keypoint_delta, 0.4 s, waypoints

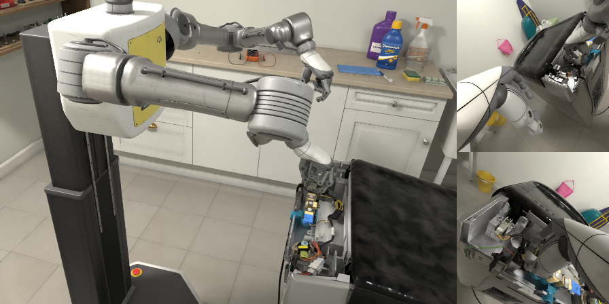R 274 638 907, 0 100 0, 96 0 -26, 15, tips 16 35 134, 25 68 135, 0 65 136, -11 46 60. L 298 482 1170, 0 100 0, -71 0 70, 16, tips 16 -28 122, 17 -73 124, 7 -47 80, -11 -44 71. Base. Camera 700, 3 51 86, 100 -5 0

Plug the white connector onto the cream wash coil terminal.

R500501499514501498486501505t506543479i497478492m506480489r500499501 L500500500497500503503500497t501500500i500500500m500500500r500500501 B500500500
